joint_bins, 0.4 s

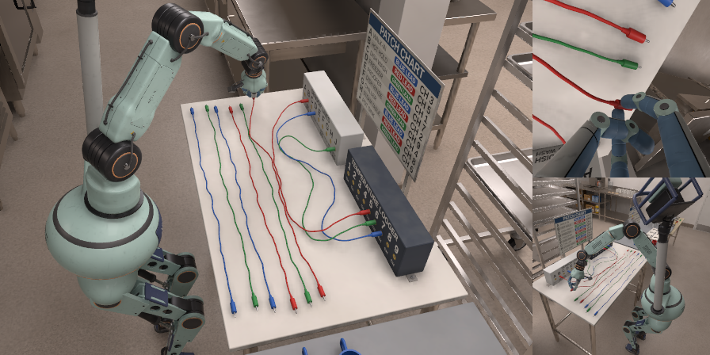R joints -33 27 94 23 35 -65, 442 391 70, 8 42 -90, 16 89 43, 17, tips 0 28 100, 11 2 143, -10 1 143. Torso joints 222. Base. Camera 132 -1050 1037, 18 71 -68, 97 -24 0

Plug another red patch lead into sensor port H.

145 112 151 120 108 168 4 128 128 128 128 128 128 128 128 128 128 128 128 128
